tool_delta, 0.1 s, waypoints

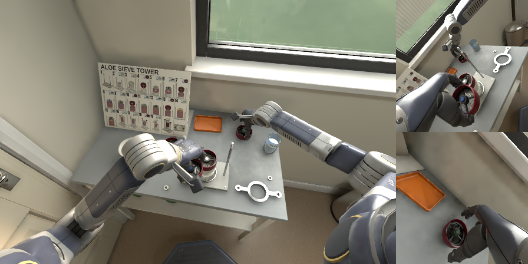R 216 624 514, 0 100 0, 0 0 100, 92, tips 15 -7 124, 24 100 125, 6 100 125, -10 40 66, -22 39 60. L -22 498 249, -1 100 -1, -60 -1 -80, 70, tips 15 -5 125, 24 -89 125, 7 -90 125, -10 -43 56, -22 -42 51. Base. Head -5 52. Camera 683, 0 79 62, 100 0 0

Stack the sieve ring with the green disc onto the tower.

R493508506499500500501t500499500m500500500r500500500l500500500 L504432503500501502485t500490500i500506500m500505499r500500500l501501501 B500500500 E502500
